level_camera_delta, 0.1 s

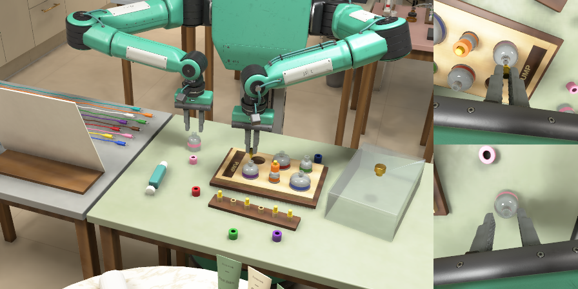R -59 878 1498, 1 100 -1, -98 1 19, 32. L 109 839 1317, 0 100 -1, -98 0 19, 9. Base. Camera 959, 1 53 85, 100 -1 0

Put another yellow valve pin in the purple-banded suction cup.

R500500500 L501502501501500500499
